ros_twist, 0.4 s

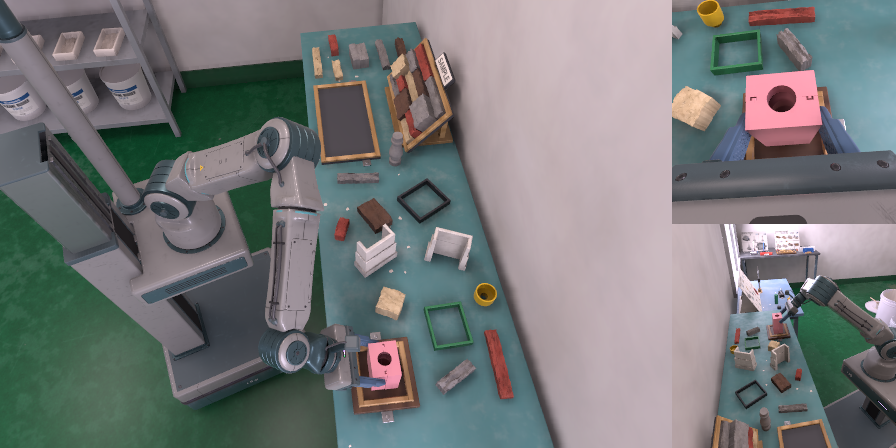R 328 -534 107, 69 -21 -69, -30 -96 0, 67. Base. Camera 192 -749 1019, 18 51 -84, 92 -39 -4

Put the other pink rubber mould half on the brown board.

twist: {linear: {x: 0.002, y: 0.000, z: -0.006}, angular: {x: -0.01, y: 0.02, z: 0.00}}
gripper: {position: 0.088}
cmd_vel: {linear: {x: 0.000, y: 0.000}, angular: {z: 0.000}}
